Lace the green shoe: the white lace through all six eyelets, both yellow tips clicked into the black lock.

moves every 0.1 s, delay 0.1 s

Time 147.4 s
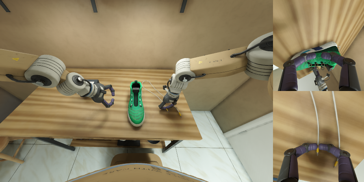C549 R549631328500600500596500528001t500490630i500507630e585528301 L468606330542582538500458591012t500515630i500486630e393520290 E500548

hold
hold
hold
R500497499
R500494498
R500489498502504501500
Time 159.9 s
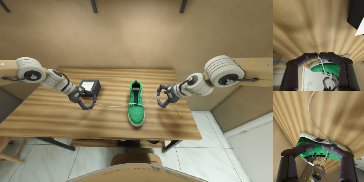C549 R531606330458582538500542409015t500484630i500515631e612533291 L439619327550587501520488597001t500509629i500491630e378531280 E500548

L514521498500503509500
L510519498500502507500
L506516499500501505500
L502510499
L501505499
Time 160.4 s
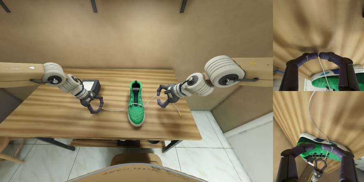C549 R531606330458582538500542409015t500484630i500515631e612533291 L444630327538592498525491596001t500509629i500491630e388534289 E500548

L500501499501500500500
hold
hold
hold
hold
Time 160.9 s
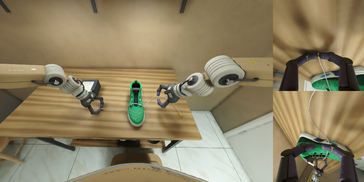C549 R531606330458582538500542409015t500484630i500515631e612533291 L444631327538592499525491596001t500509629i500491630e388535290 E500548

hold
hold
hold
hold
hold
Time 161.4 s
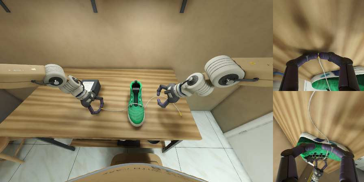C549 R531606330458582538500542409015t500484630i500515631e612533291 L444631327538592499525491596001t500509629i500491630e388535290 E500548

hold
hold
hold
hold
hold
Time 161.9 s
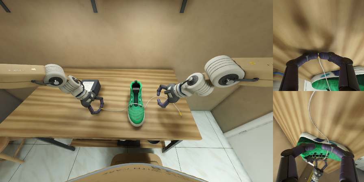C549 R531606330458582538500542409015t500484630i500515631e612533291 L444631327538592499525491596001t500509629i500491630e388535290 E500548

hold
hold
Lt500497498i500505497
Lt500499500i500501500
Lt500502500i500498500
